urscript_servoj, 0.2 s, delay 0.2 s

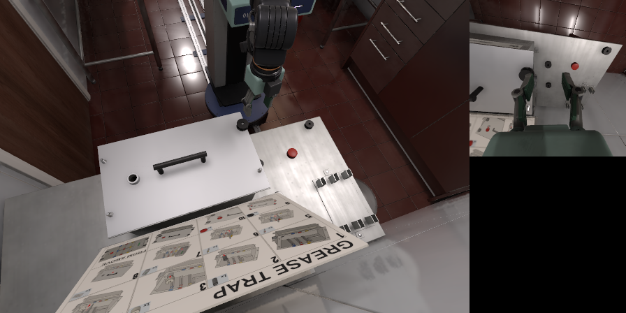R joints 21 102 64 64 1 -100 150, 592 -206 246, 2 1 -100, -16 99 0, 52. Torso joints 589. Camera 931 -418 767, -38 19 -91, 32 95 6
servoj([0.3681, 1.7731, 0.064, 0.064, 0.0146, -1.7538, 2.6109])
rq_move(117)
set_torso([0.589])

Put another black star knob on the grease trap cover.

servoj([0.2757, 1.7296, 0.048, 0.047, 0.0235, -1.7142, 2.3565])
